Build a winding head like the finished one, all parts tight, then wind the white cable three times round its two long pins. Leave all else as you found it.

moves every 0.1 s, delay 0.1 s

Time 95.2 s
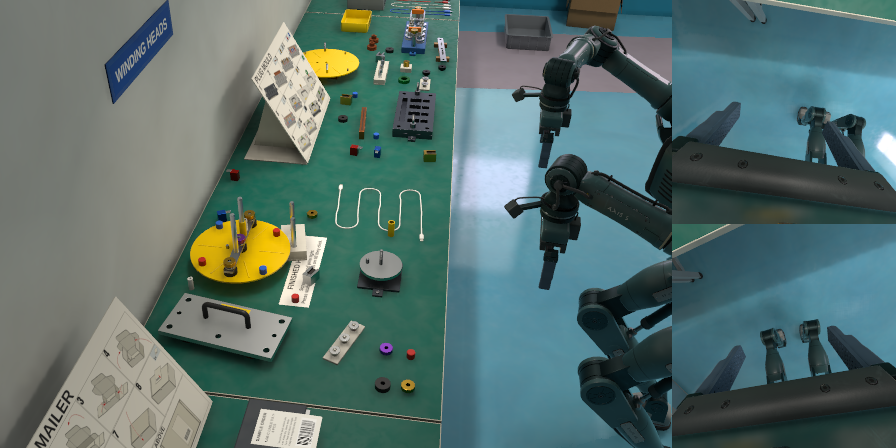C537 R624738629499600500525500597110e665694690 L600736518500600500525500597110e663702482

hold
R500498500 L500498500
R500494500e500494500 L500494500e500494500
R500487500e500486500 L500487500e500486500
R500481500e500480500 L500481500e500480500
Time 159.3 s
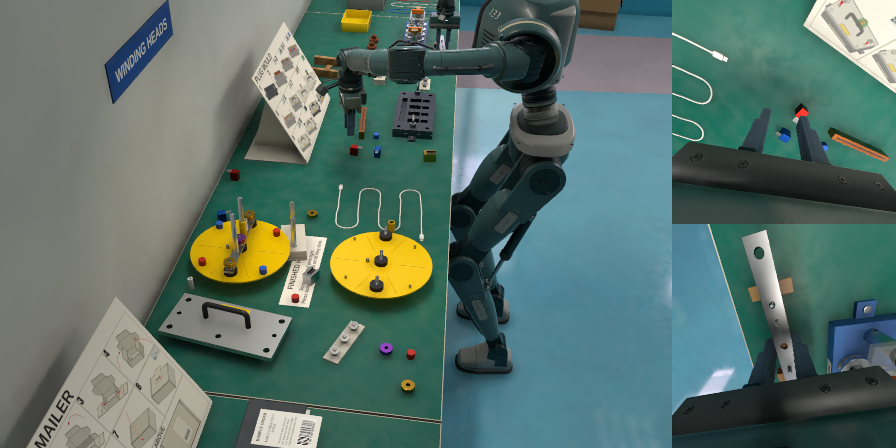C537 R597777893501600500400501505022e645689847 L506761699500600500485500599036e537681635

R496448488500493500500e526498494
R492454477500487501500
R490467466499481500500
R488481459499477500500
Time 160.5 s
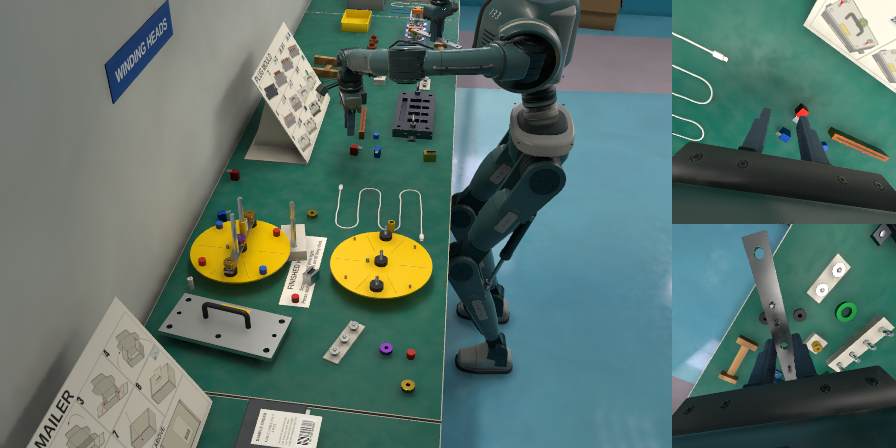C537 R583757847500600501431501427022e656687844 L506761699500600500485500599036e537681635

R488500456499476500500
R487499456500476500500
R487499457500476500500
R487499456499476500500
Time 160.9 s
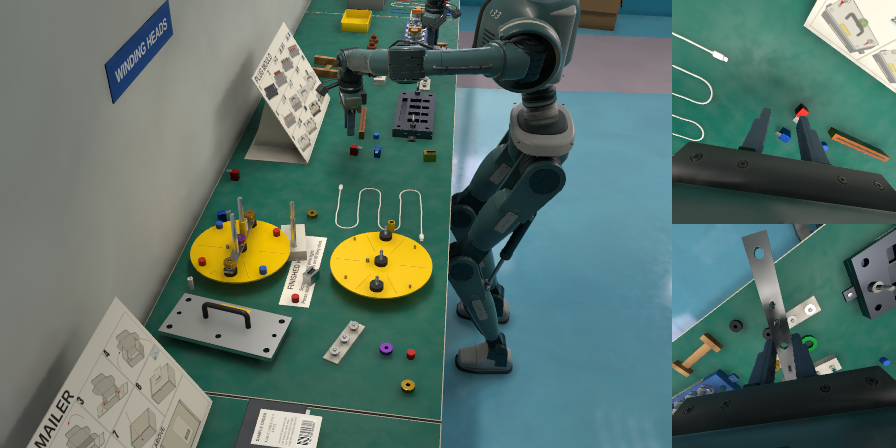C537 R577757829500600501461501408022e648688846 L506761699500600500485500599036e537681635

R487499457499477500500
R487499457500477500500
R487499456500476500500
R488499457500476500500
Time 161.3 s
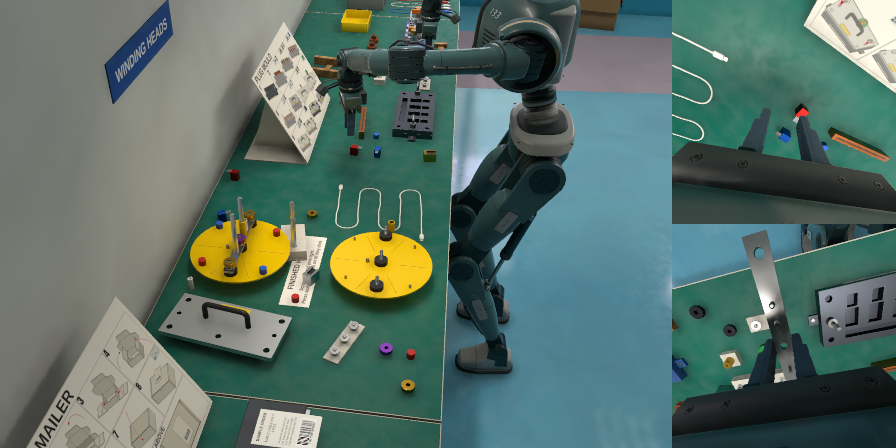C537 R572757813500600501490501401022e638689848 L506761699500600500485500599036e537681635

R487499457499476500500
R487499457499477500500
R487500457500476500500e451505495
R487500456500476501500e450504491
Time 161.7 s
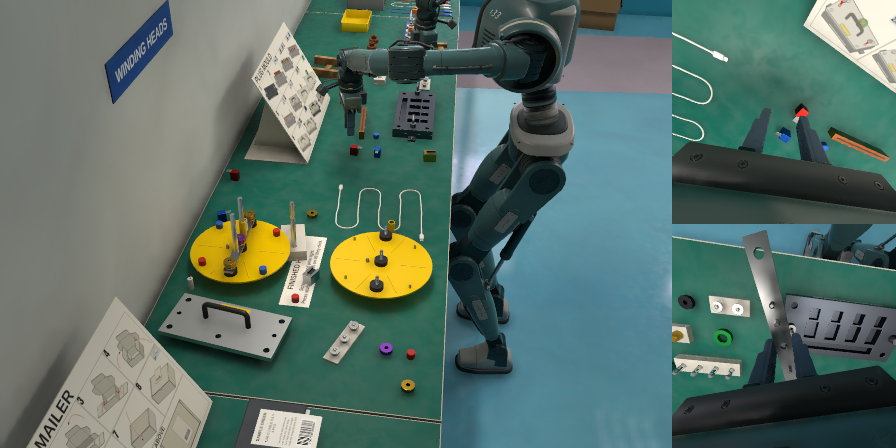C537 R566757795501600500524500403022e620692848 L506761699500600500485500599036e537681635

R487499456500476501500e449503487
R488499457499477500500
R487499457500476500500
R487499457500477500500
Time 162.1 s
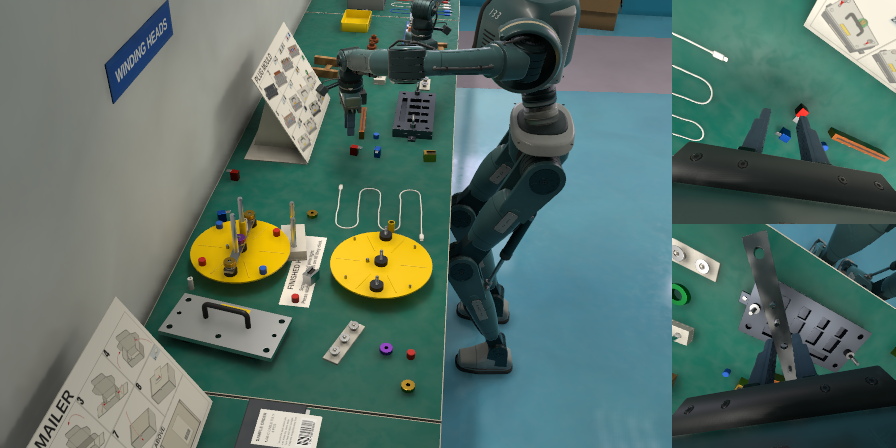C537 R560757775500600500560500420022e594694841 L506761699500600500485500599036e537681635

R487499457499476500500
R487500457499476500500
R488502459500477500500
R489508464500481500500e468502471
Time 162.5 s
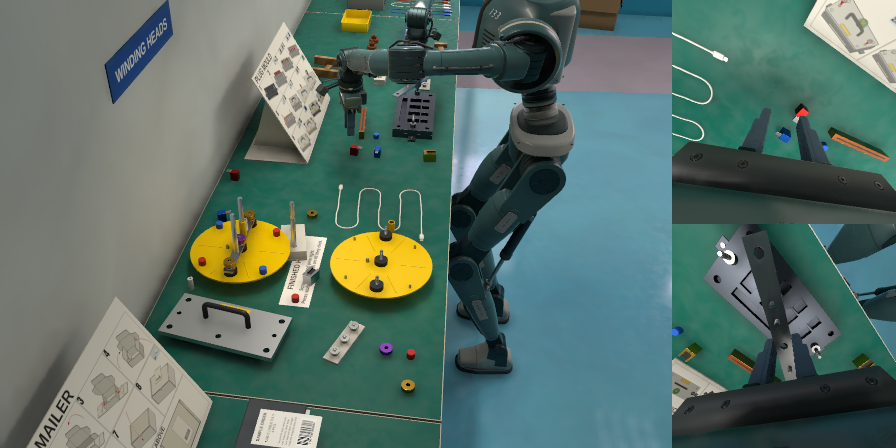C537 R555757756500600500584500445022e575696828 L506761699500600500485500599036e537681635

R492513473499486500500
R495510486499492501500
R499504496
R500500500500500500500
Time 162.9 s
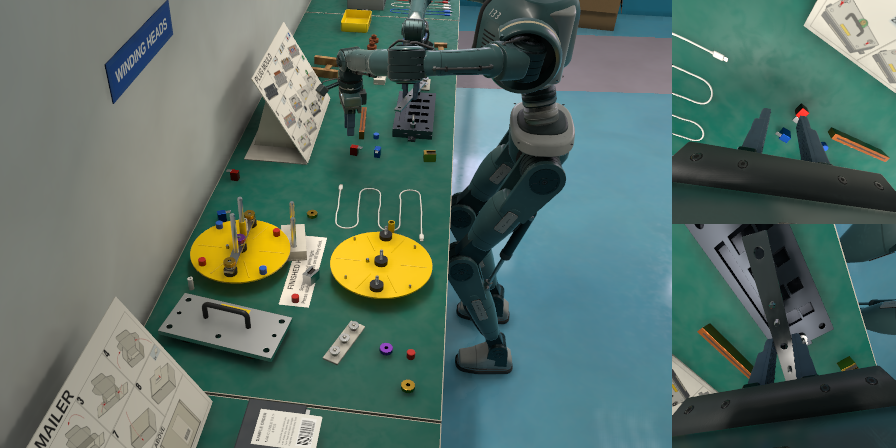C537 R552761749500600500590500457022e570698822 L506761699500600500485500599036e537681635

hold
hold
hold
B500501500
B500504501
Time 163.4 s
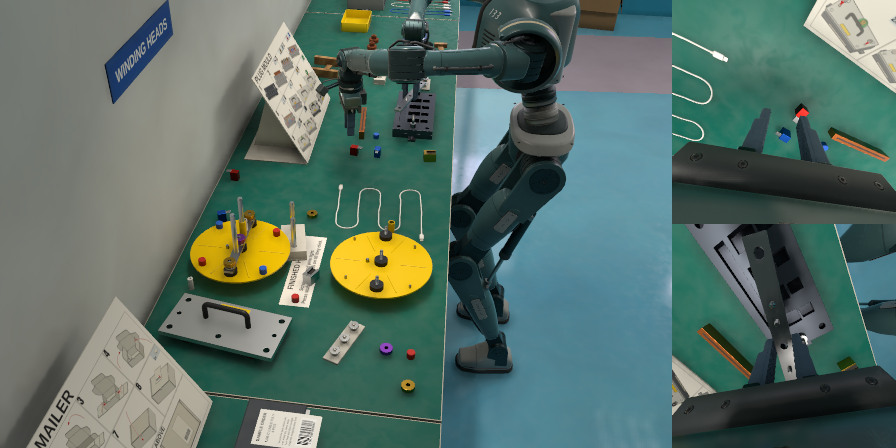C537 R552762749500600500590500457022e569698821 L506761699500600500485500599036e537681635

B500506502
B501508502
B501510502
B501513503
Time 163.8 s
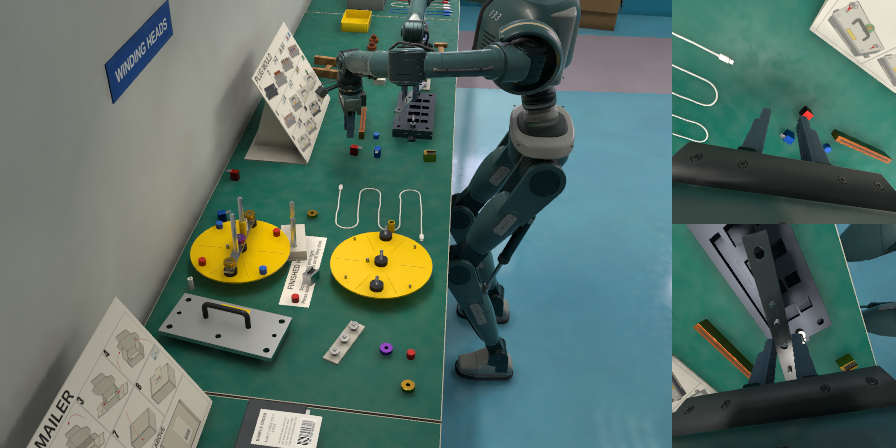C537 R552761746500600500590500457022e569698819 L505761695500600500485500599036e537681632

B501516504
B501518505
B502519505
R500499500 B502521505
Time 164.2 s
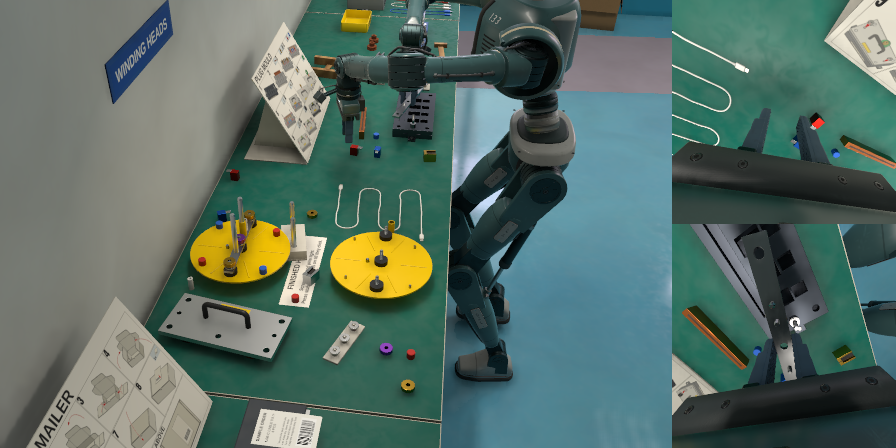C537 R550762739500600500591500458022e566698812 L504761687500600500484500599036e537681625

B502524506
B501526506
B502528507
B502529507
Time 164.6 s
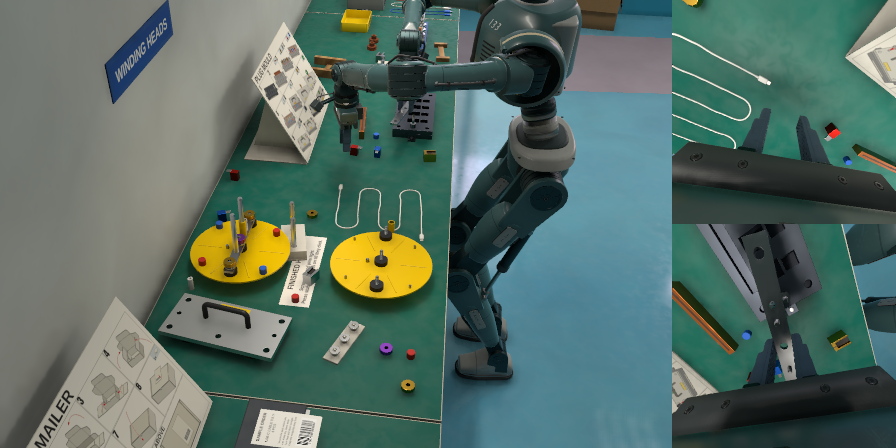C537 R547761726500600500592500460022e561698799 L502761673500600500482500598036e536681611

B502531508
B502533508
B502534509
B503535509
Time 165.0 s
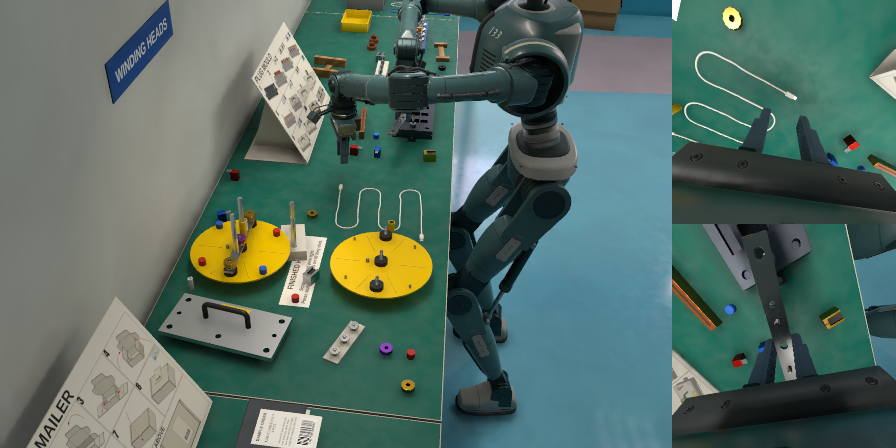C537 R544761712500600500592500462022e558698788 L500761659500600500480500598036e536681600

B503536509
B503538509
B502539510
B502540510
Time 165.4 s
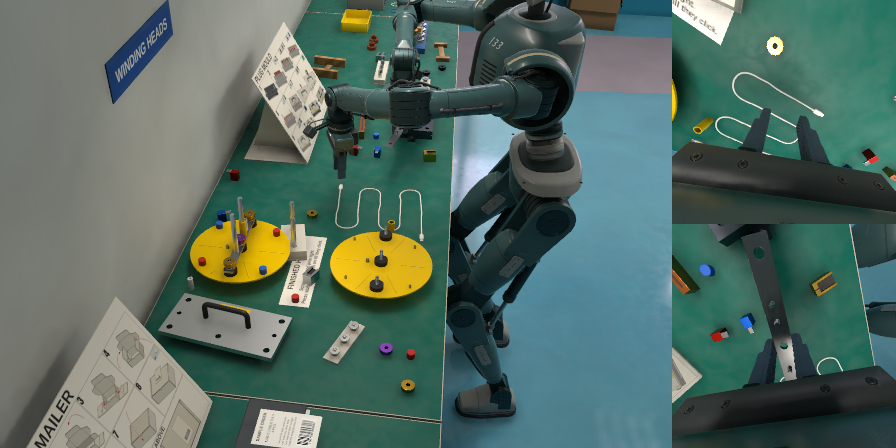C537 R541761695500600500593500464022e552698771 L498761641500600500477500597036e535681582

B503540510
B503541510
B503541510
B503542510
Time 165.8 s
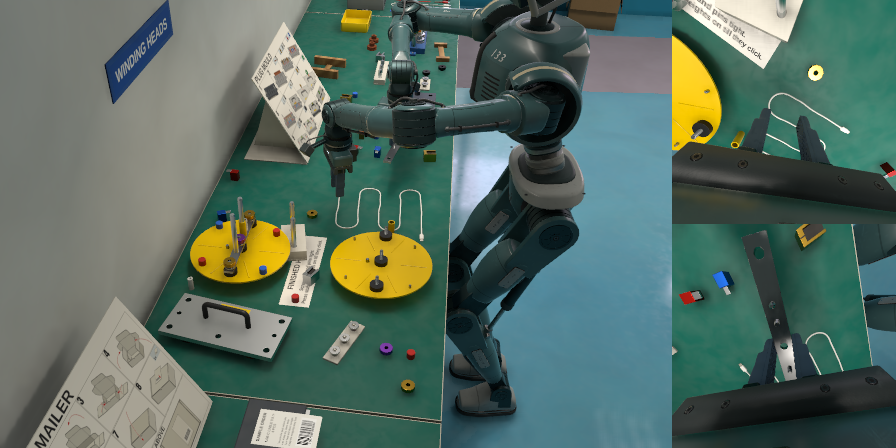C537 R537761673500600500595500468022e546698747 L497761618500600500474500597036e536681558

B503542511
B503542511
B503542510
B503542510
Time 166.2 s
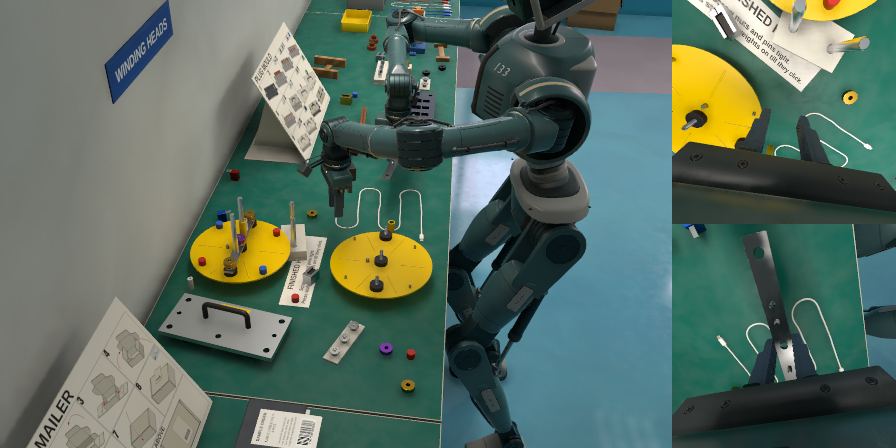C537 R535761655500600500595500470022e542698732 L496761599500600500471500596036e537681543

B502542510
B502541511
B503540510
B503539510
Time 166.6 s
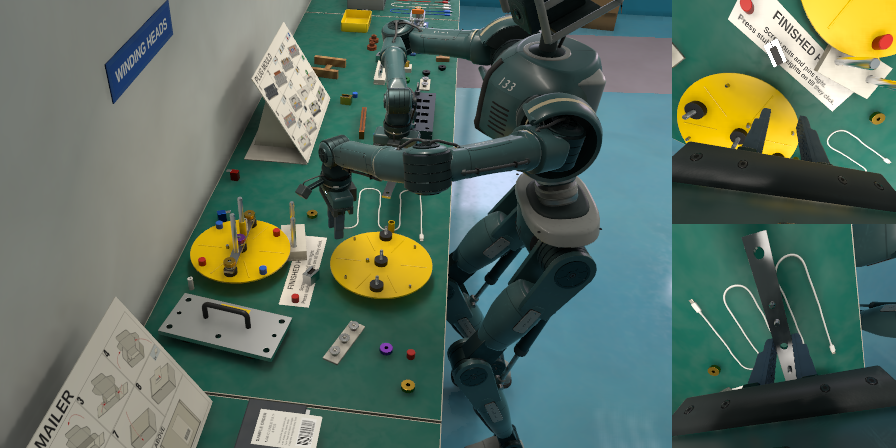C537 R534761635500600500596500473022e539698712 L496761578500600500468500595036e538681523

B503539509
B502538509
B502537509
B502535509
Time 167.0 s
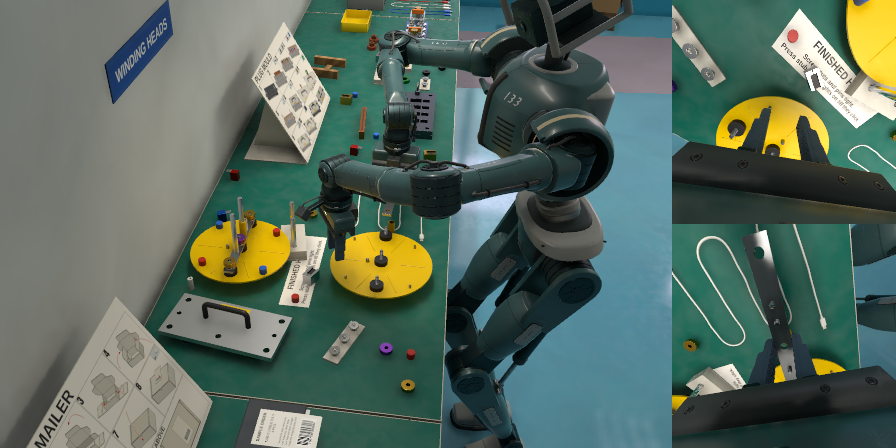C537 R532761615500600500597500476022e535698689 L497761556500600500466500594036e541681500

B503533509
B503532508
B502530508
B502529507
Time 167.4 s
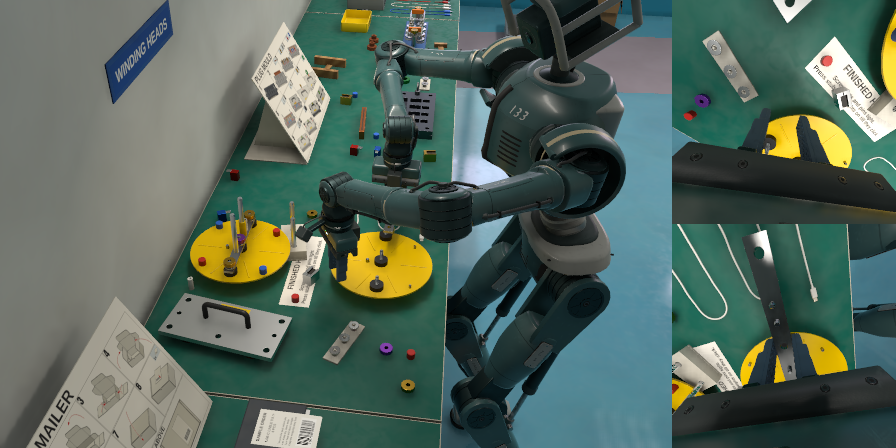C537 R532761599500600500598500478022e532698673 L498761539500600500463500593036e543681484

B502527507
B502525506
B501523506
B501521505
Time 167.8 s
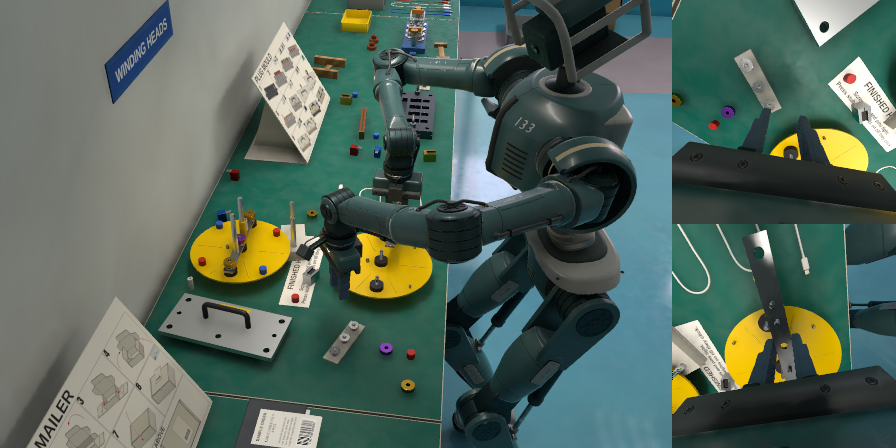C537 R532761588500600500598500480022e531698664 L499761528500600500462500592036e545681475

B501519505
B502517504
B501515503
B501512503
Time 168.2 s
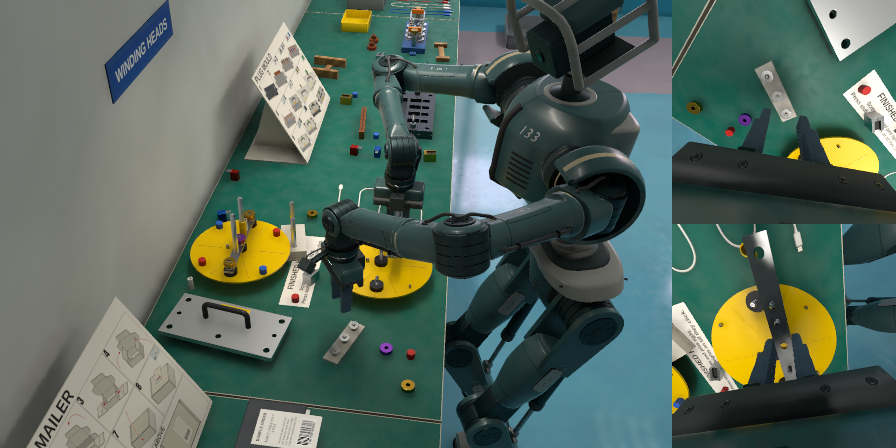C537 R532761578500600500598500481022e530698653 L499761518500600500460500592036e546681464

B501510503
B501507502
B500505501
B500503501
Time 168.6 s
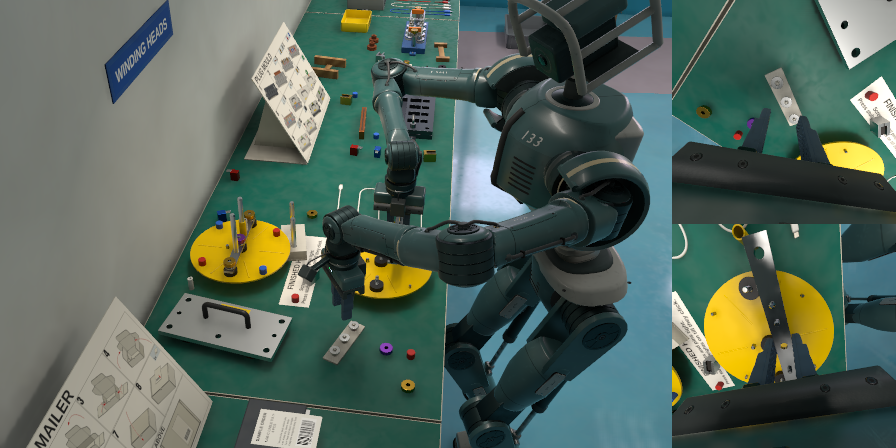C537 R532761575500600500598500482022e529698649 L500761513500600500460500592036e547681460

hold
hold
hold
hold
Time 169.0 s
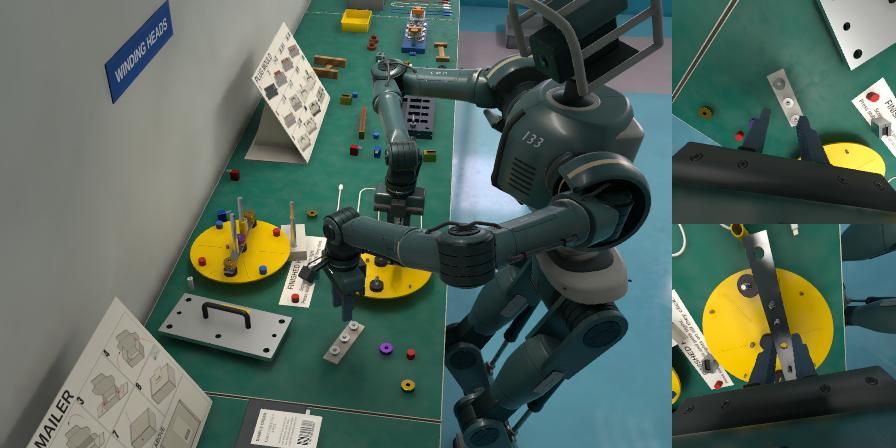C537 R532761574500600500598500482022e529698648 L500761513500600500460500592036e547681460

hold
R497502493 L502515503
R495505487500499500500 L503530507
R494506486 L503541508501501500500
R495505489500499500500 L502542507
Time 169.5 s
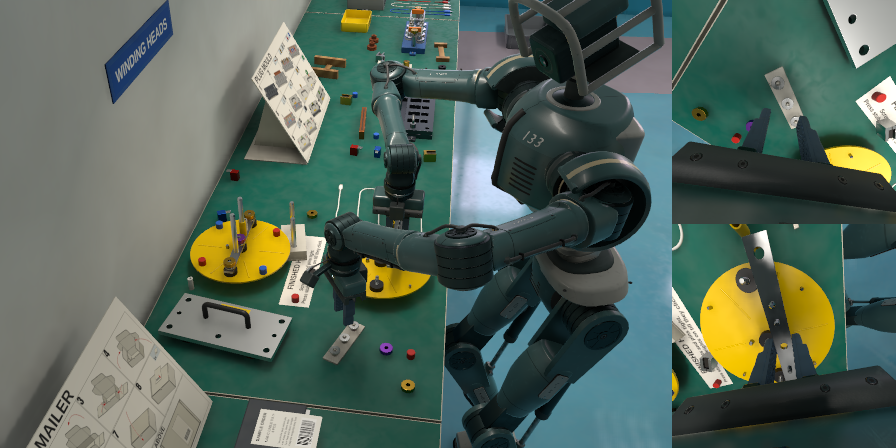C537 R531763572500600500598500483022e528699646 L501767515500600500460500592036e546684461

R497502493 L502538504
L501529502
L500516500
L501505500500500500464
